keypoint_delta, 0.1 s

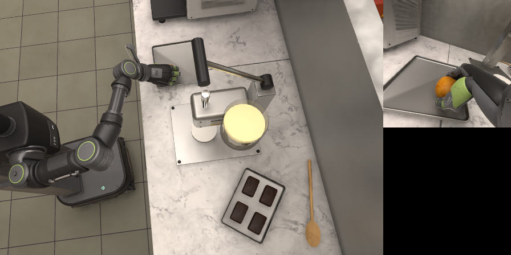R -123 982 536, 13 90 42, 99 -9 -12, 55, tips 16 14 113, 25 84 113, 6 86 114, -11 81 111, -28 81 97. Camera 1012, -3 96 29, 100 3 0

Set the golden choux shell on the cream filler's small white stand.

R500498501515499498486502501t500506500i500497500m500498500r500499500l500500500
